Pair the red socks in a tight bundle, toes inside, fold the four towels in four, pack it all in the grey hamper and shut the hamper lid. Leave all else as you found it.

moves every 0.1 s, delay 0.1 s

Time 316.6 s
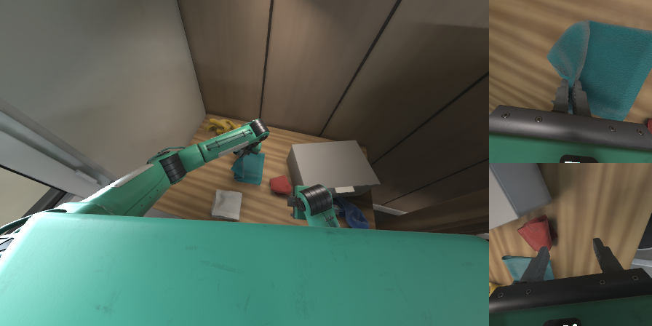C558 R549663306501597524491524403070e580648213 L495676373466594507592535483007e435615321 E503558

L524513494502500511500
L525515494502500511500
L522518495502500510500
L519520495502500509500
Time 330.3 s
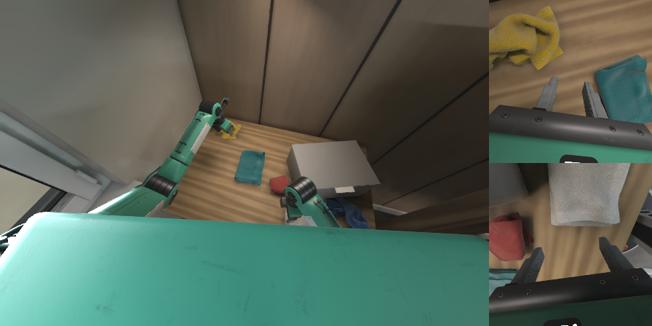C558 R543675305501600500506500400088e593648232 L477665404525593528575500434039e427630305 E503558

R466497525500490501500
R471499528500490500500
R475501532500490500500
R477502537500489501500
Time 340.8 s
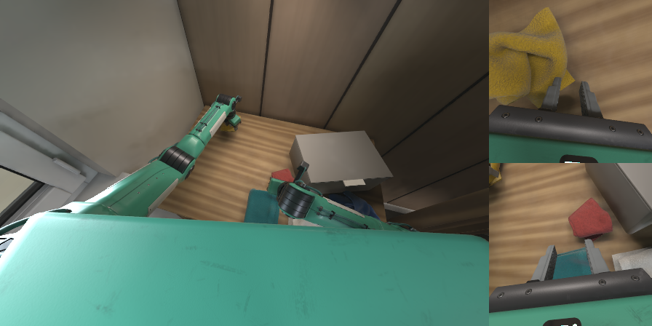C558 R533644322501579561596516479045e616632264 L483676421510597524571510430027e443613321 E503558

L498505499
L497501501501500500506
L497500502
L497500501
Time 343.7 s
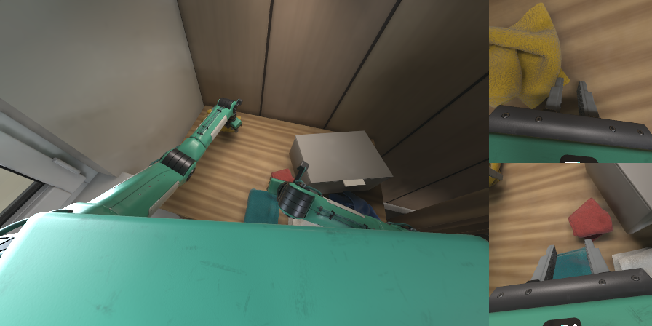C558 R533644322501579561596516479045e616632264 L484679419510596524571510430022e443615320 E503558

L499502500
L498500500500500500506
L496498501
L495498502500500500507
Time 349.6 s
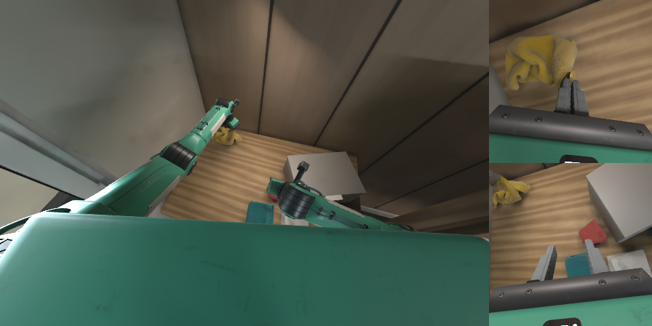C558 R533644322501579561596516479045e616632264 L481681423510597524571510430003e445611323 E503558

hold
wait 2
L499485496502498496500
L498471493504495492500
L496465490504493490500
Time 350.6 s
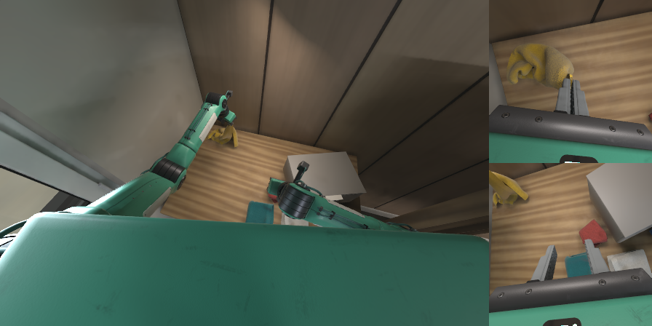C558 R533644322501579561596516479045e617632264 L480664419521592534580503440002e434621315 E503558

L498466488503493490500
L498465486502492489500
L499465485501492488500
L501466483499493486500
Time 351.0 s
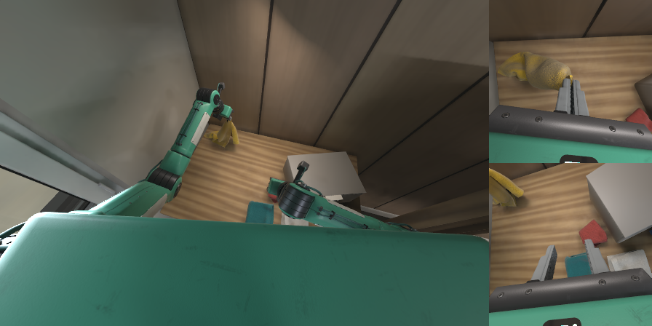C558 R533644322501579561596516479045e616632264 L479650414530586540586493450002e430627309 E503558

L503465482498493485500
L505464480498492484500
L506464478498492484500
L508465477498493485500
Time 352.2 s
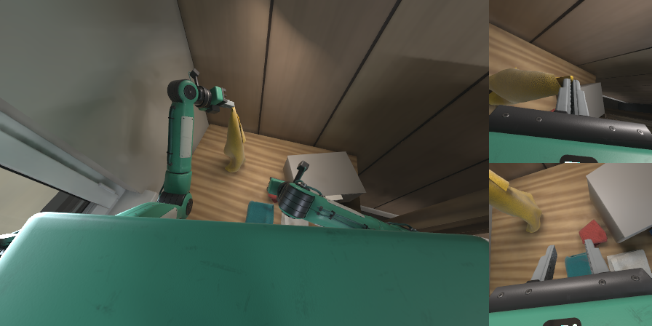C558 R533644322501579561596516479045e616632264 L487610390564560548575438478002e439637295 E503558

L506474482496498488500
L505475483496498488500e518500497
L506475483496498488500
L506476484496498488500
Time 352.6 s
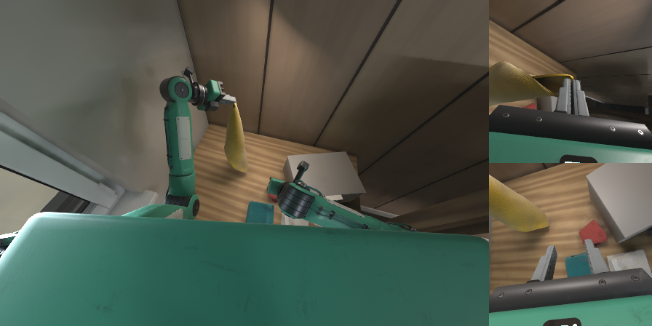C558 R533644322501579561596516479045e616632264 L489600384572551547564425484002e445638294 E503558

L505479485496498489500
L503487490497499493500
L501494495499499497500
hold
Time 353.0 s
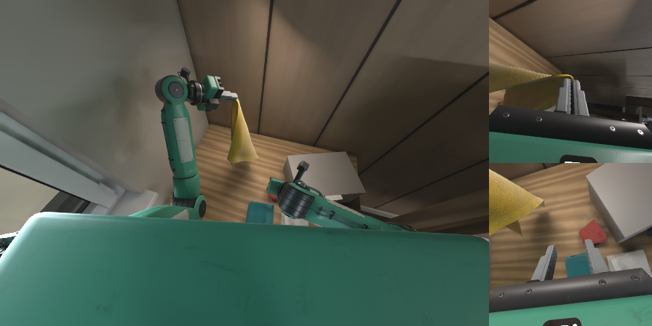C558 R533644322501579561596516479045e616632264 L491593379576544547555417489002e451638293 E503558

hold
L499499499
hold
hold
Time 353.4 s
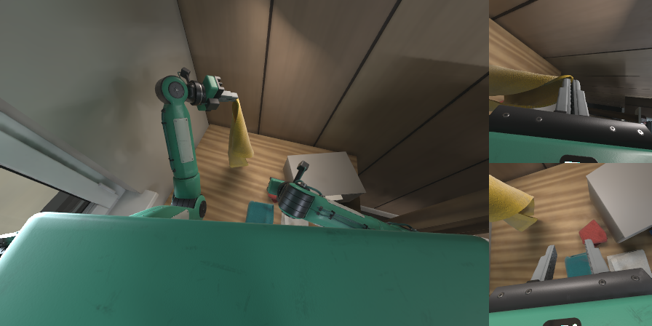C558 R533644322501579561596516479045e616632264 L491593379576544547554417489002e452638292 E503558

hold
hold
hold
hold
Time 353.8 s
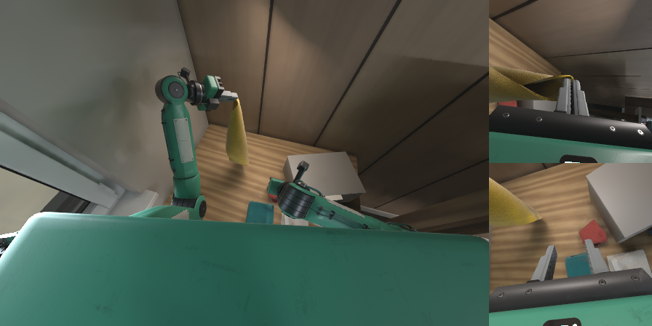C558 R533644322501579561596516479045e616632264 L491593379576544547554417489002e452638293 E503558

hold
hold
hold
hold
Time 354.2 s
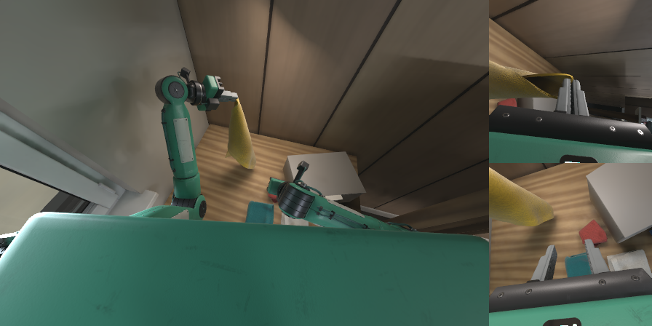C558 R533644322501579561596516479045e616632264 L491593379576544547554417489002e452638293 E503558

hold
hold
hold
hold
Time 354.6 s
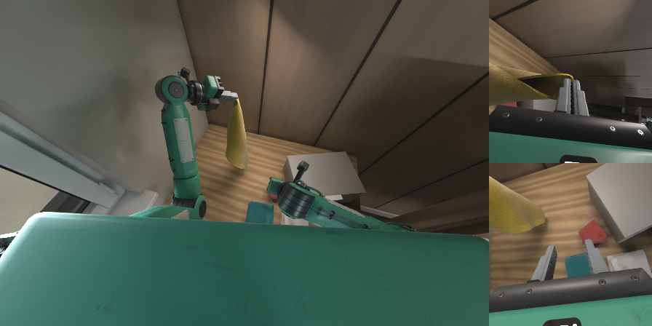C558 R533644322501579561596516479045e616632264 L491593379576544547554417489002e452638293 E503558

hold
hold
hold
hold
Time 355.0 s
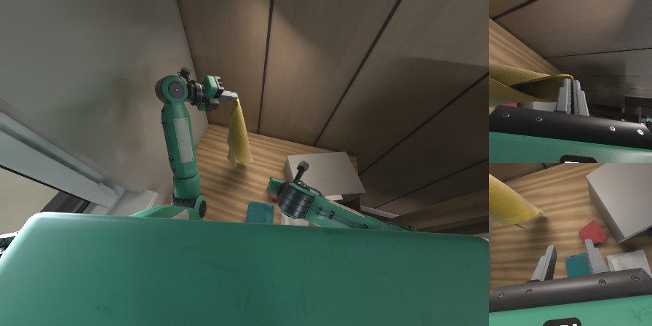C558 R533644322501579561596516479045e616632264 L491593379576544547554417489002e452638293 E503558

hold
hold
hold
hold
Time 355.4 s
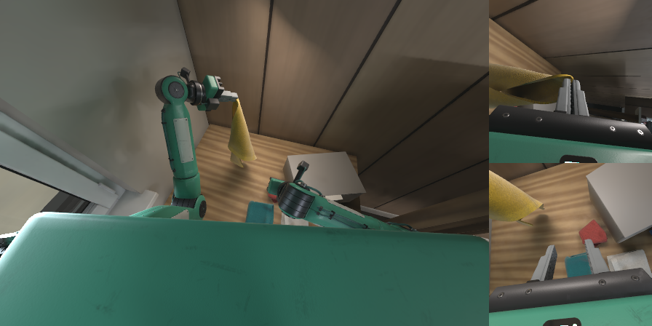C558 R533644322501579561596516479045e616632264 L491593379576544547554417489002e452638293 E503558

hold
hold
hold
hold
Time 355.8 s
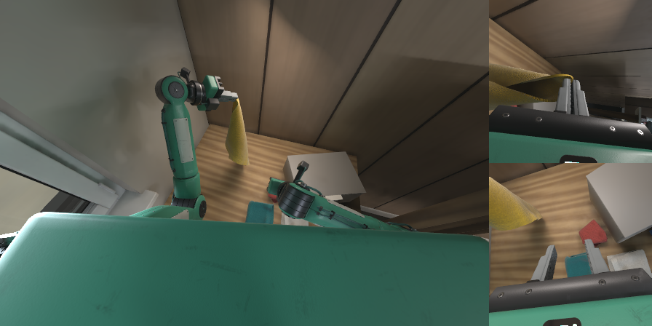C558 R533644322501579561596516479045e616632264 L491593379576544547554417489002e452638293 E503558

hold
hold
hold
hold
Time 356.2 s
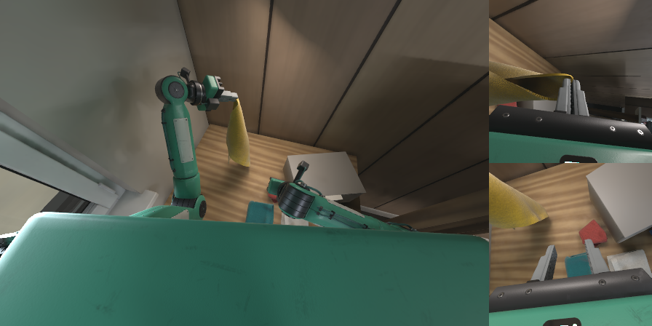C558 R533644322501579561596516479045e616632264 L491593379576544547554417489002e452638293 E503558

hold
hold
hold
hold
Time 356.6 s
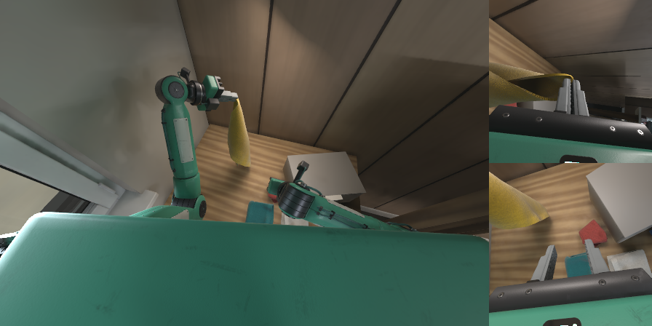C558 R533644322501579561596516479045e616632264 L491593379576544547554417489002e452638293 E503558

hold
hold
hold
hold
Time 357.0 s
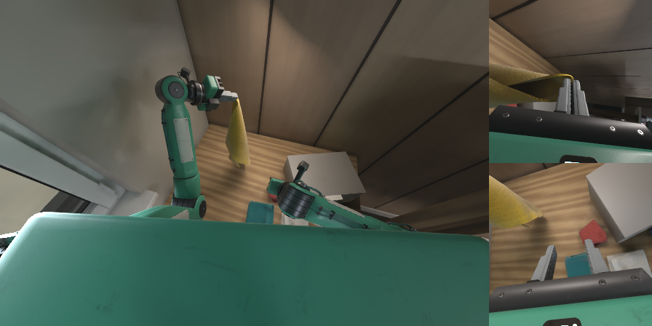C558 R533644322501579561596516479045e616632264 L491593379576544547554417489002e452638293 E503558

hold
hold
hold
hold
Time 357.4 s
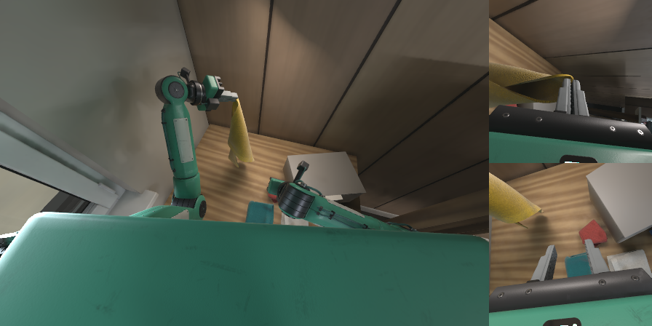C558 R533644322501579561596516479045e616632264 L491593379576544547554417489002e452638293 E503558

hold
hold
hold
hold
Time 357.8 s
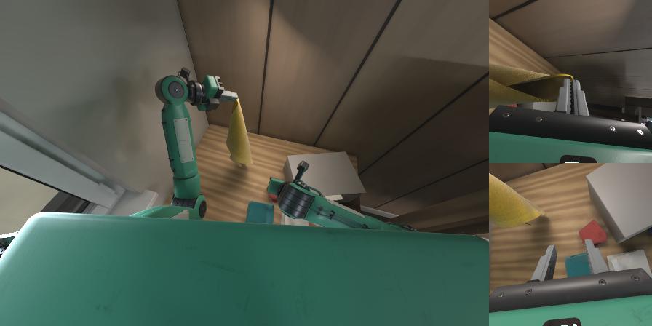C558 R533644322501579561596516479045e616632264 L491593379576544547554417489002e452638293 E503558

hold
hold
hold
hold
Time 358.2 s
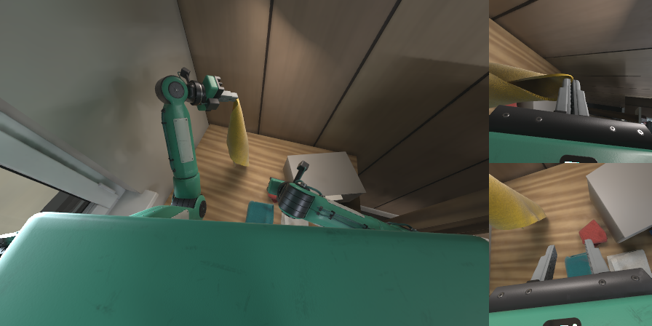C558 R533644322501579561596516479045e616632264 L491593379576544547554417489002e452638293 E503558

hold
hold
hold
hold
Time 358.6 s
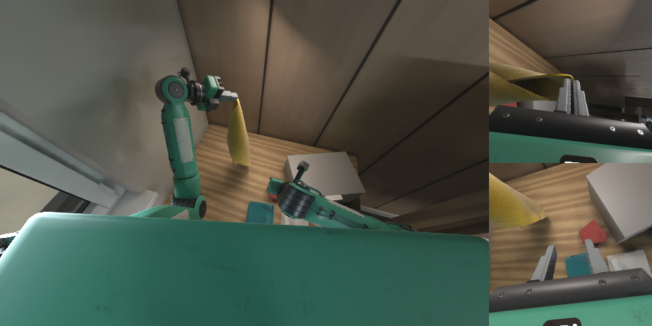C558 R533644322501579561596516479045e616632264 L491593379576544547554417489002e452638293 E503558

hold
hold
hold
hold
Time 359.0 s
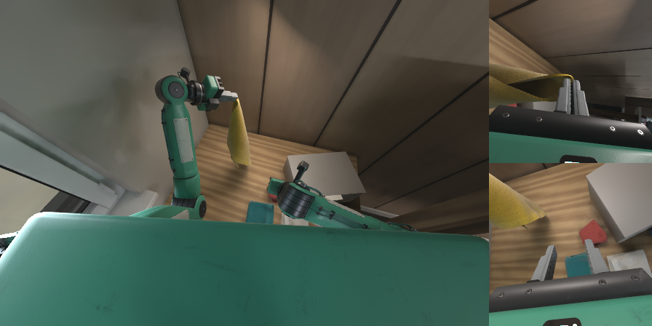C558 R533644322501579561596516479045e616632264 L491593379576544547554417489002e452638293 E503558

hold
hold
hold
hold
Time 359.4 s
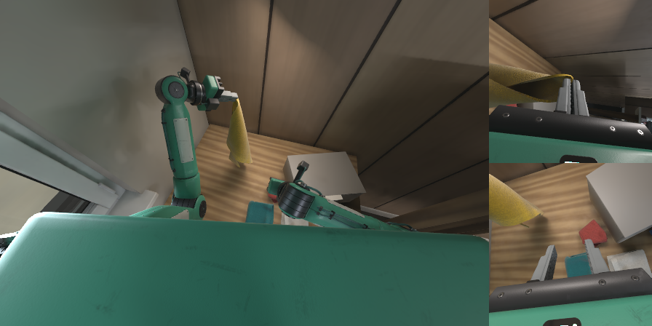C558 R533644322501579561596516479045e616632264 L491593379576544547554417489002e452638293 E503558

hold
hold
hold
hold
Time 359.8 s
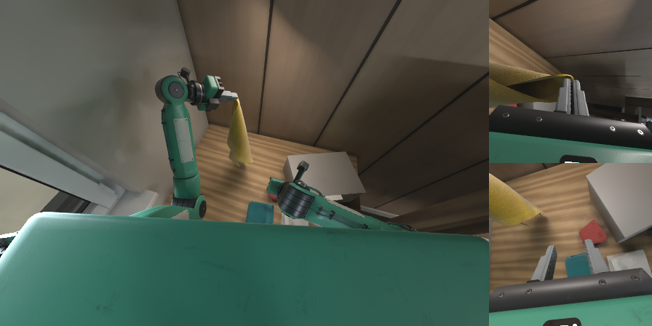C558 R533644322501579561596516479045e616632264 L491593379576544547554417489002e452638293 E503558

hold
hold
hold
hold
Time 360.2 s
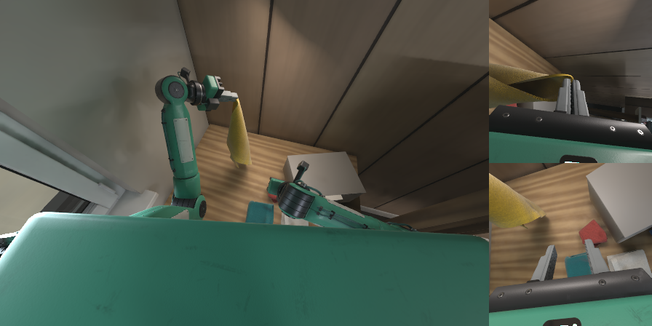C558 R533644322501579561596516479045e616632264 L491593379576544547554417489002e452638293 E503558

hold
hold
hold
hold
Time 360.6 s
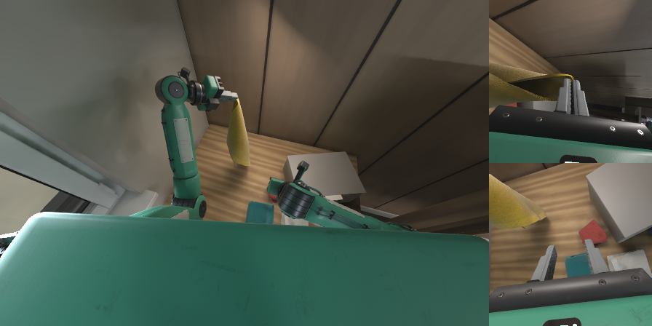C558 R533644322501579561596516479045e616632264 L491593379576544547554417489002e452638293 E503558

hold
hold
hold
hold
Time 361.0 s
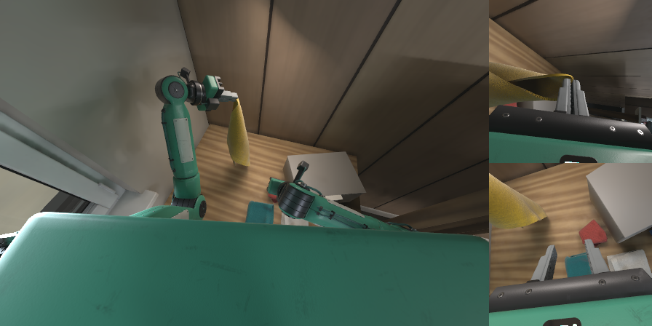C558 R533644322501579561596516479045e616632264 L491593379576544547554417489002e452638293 E503558

L499499499495496497500
L499499500490492494500e503500499
L499499499488491492500e497500500
L498499499488491493500
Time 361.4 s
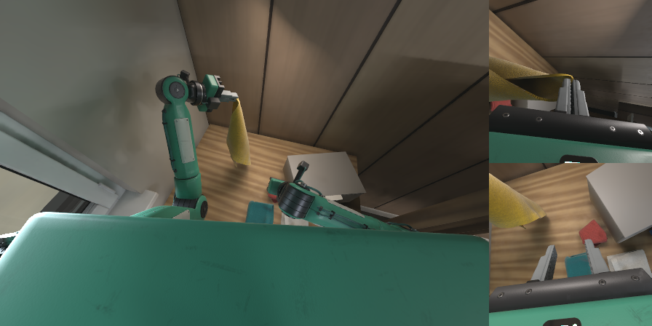C558 R533644322501579561596516479045e616632264 L491593380575544549550414501002e453638292 E503558

L498499499488490493500
L499499500488490493500e503499500
L499499500488490493500e494500501
L498499500488490493500
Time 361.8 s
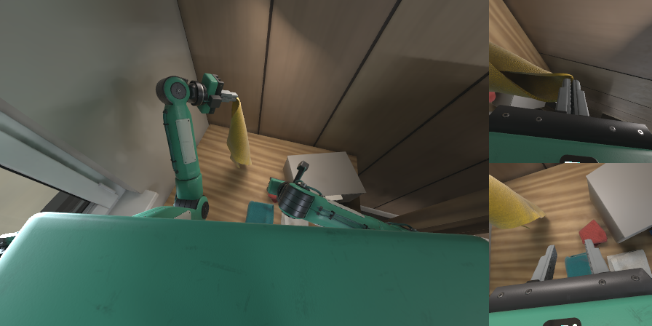C558 R533644322501579561596516479045e616632264 L491593380573546551540411522002e454638292 E503558

L498499499488490492500
L499499499488490492500e504500500
L500499499489490492500e495501501
L499499500489490492500
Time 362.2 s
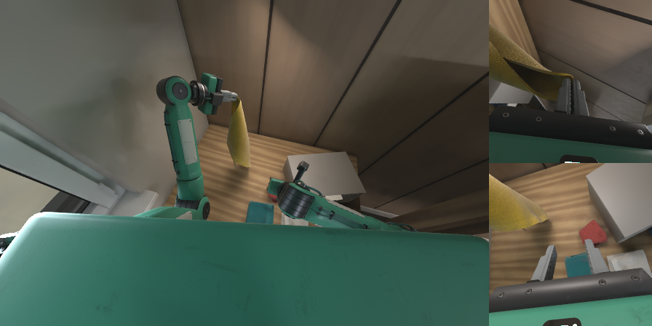C558 R533644322501579561596516479045e616632264 L491593380570547554526413542002e455638292 E503558

L498499500489490492500e499499500
L498499499489490492500e494500501
L498499499489490492500
L498499500489490492500e500499502
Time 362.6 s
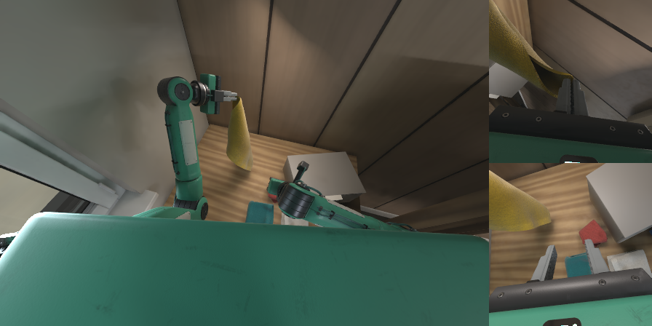C558 R533644322501579561596516479045e616632264 L491593381567548556509419558002e453638291 E503558

L499499500489490492500e496499502
L499499500489490492500
L499499499489490491500e509499499
L499499499490490491500e504499500
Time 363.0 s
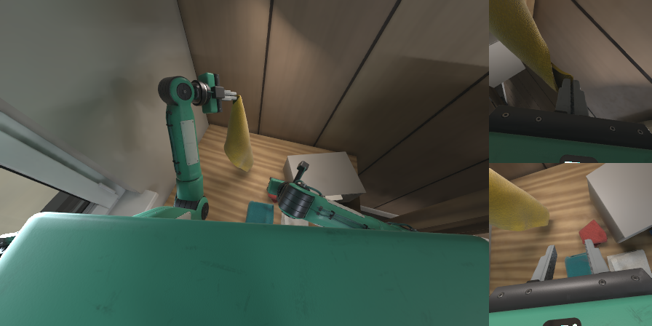C558 R533644322501579561596516479045e617632264 L490593381565549558491429570002e454638291 E503558

L498499499490490492500e498500501
L498499499490490491500e501499501
L498499500489490491500e501499501
L499499500489490491500e498499502
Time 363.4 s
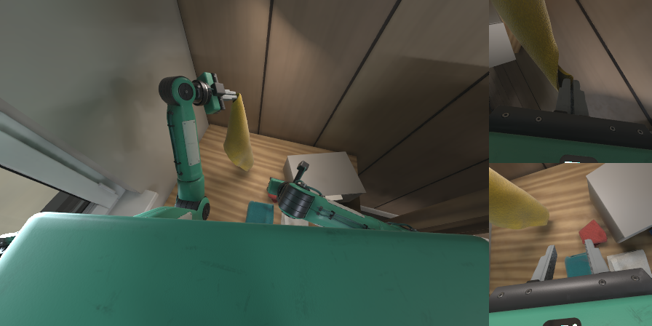C558 R533644322501579561596516479045e616632264 L490593381562550560472442577002e455638291 E503558

L499499500490489491500
L498499499491489491500e501500500
L499499499491489491500e497500501
L498499499490490491500
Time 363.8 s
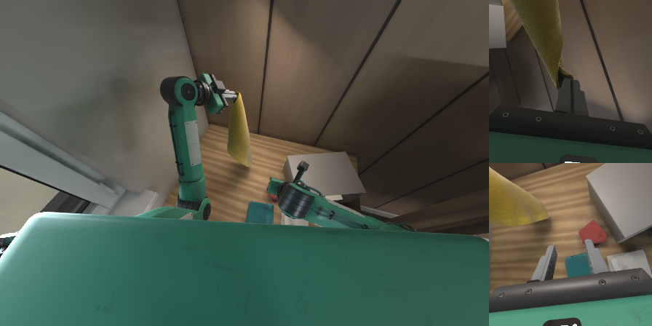C558 R533644322501579561596516479045e616632264 L490593382559551562454458578002e455638291 E503558

L498499500490490491500e510498500
L499499500490489491500e506498500
L499499499491489491500e499499501
L498499499492490491500
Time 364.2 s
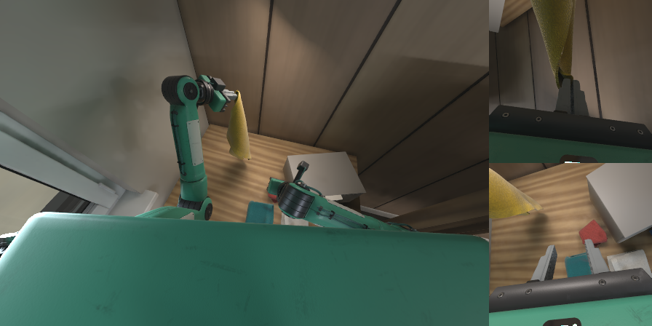C558 R533644322501579561596516479045e616632264 L490593382556553564438476574002e457638291 E503558

L498499499494494494500
hold
hold
hold
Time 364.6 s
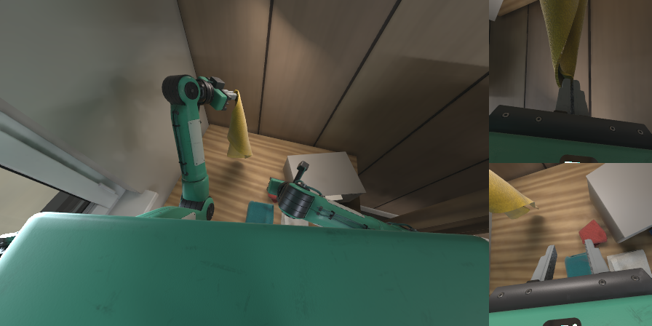C558 R533644322501579561596516479045e616632264 L489593382555553564431486571002e459637291 E503558

hold
Re492510487
Re483519472
Re476524464
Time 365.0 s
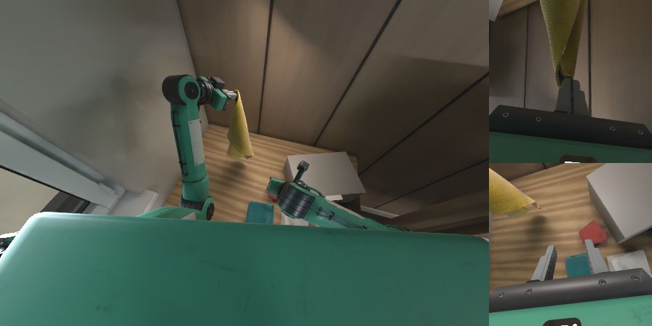C558 R533644322501579561596516479045e615633262 L489593382555553564431486571002e458637291 E503558

Re473522464
Re470521464
R499499499e467519464
R499499499e463518464
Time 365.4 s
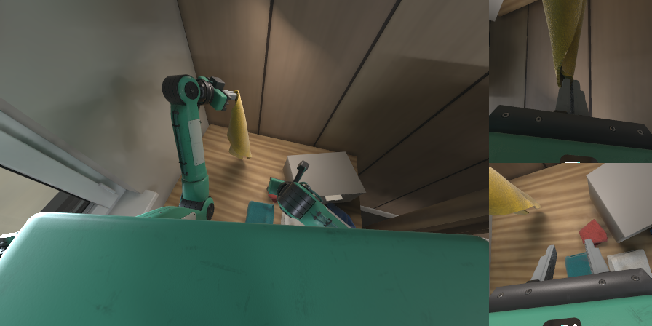C558 R533644322500579561596516479045e605643248 L489593382555553564431486571002e459637291 E503558

Re460515464
Re462512468
Re476506481
hold
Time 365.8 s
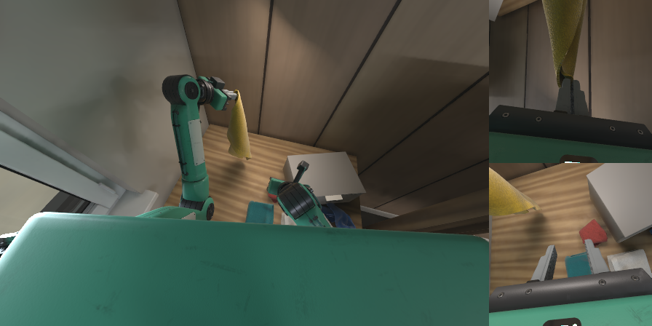C558 R533644322500579561596516479045e589649233 L490593383555553564431486571002e459637291 E503558

hold
hold
hold
hold
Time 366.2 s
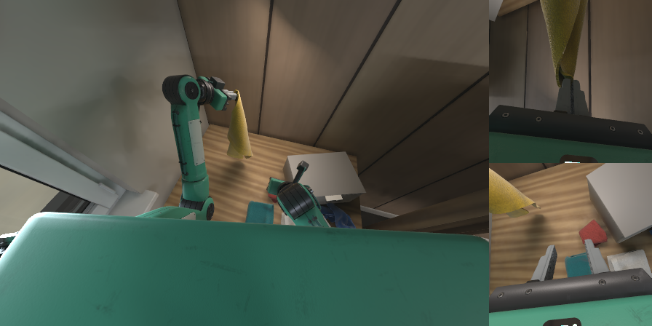C558 R533644322501579561596516479045e587649231 L489593383555553564431486571002e459637291 E503558

hold
hold
hold
hold
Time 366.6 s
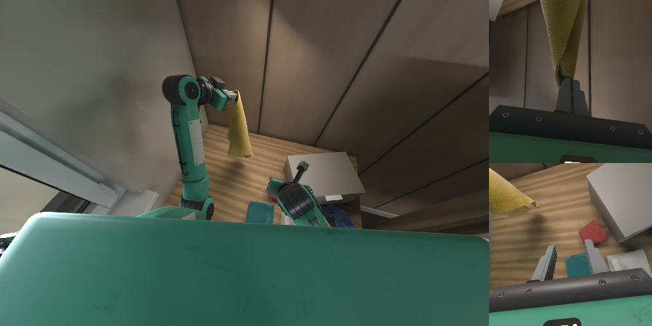C558 R533644322501579562596516479045e587649231 L489593383555553564431486571002e459637291 E503558

hold
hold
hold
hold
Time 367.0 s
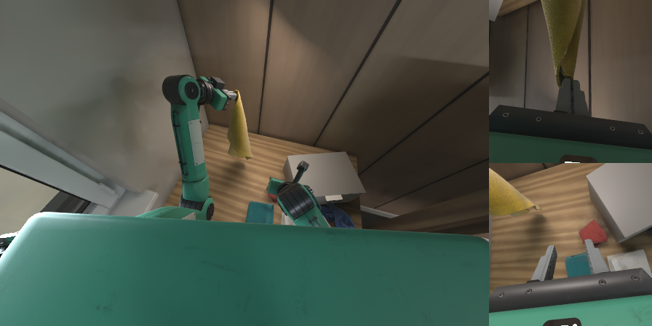C558 R533644322501579562596516479045e587649231 L489593383555553564431486571002e459637291 E503558

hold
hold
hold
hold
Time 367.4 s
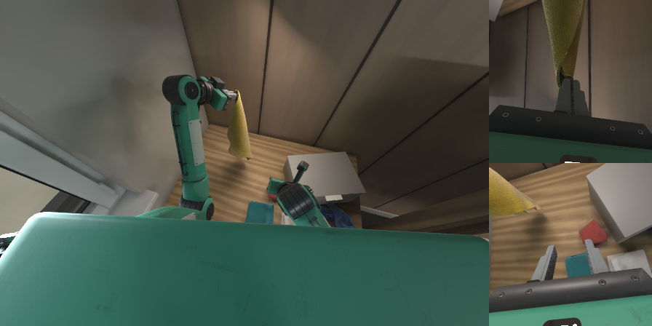C558 R533644322501579562596516479045e587649231 L489593383555553564431486571002e459637291 E503558

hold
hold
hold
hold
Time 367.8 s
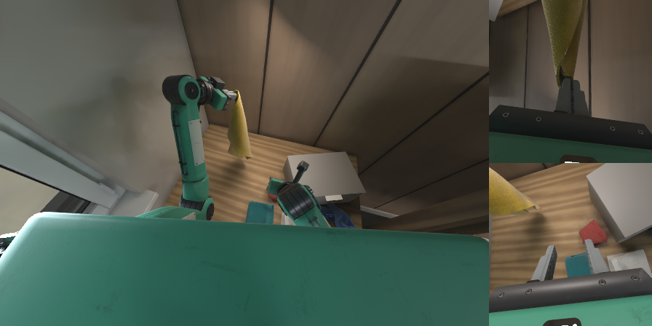C558 R533644322501579562596516479045e587649231 L489593383555553564431486571002e459637291 E503558

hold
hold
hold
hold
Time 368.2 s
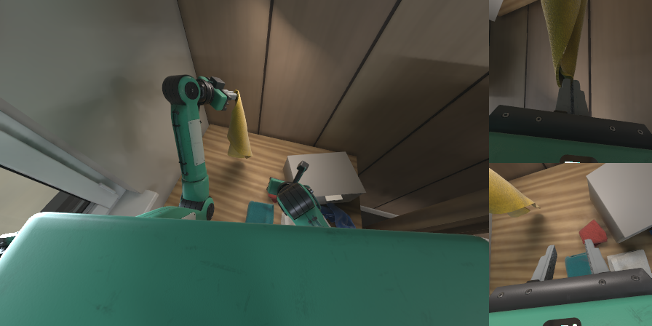C558 R533644322501579562596516479045e587649231 L489593383555553564431486571002e459637291 E503558

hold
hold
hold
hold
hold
